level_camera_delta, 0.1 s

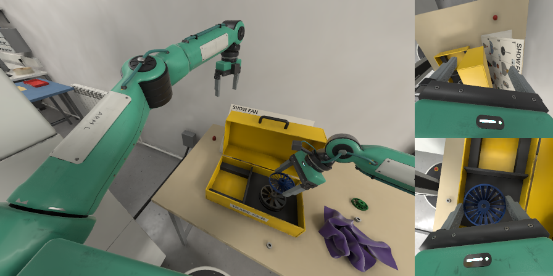R 279 453 291, -46 88 5, 11 -1 99, 88. L 87 237 627, 0 100 0, 73 0 69, 110. Base. Camera 630, 0 64 77, 100 0 0

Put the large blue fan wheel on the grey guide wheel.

R500511501500500500490 L500500500 B500500500
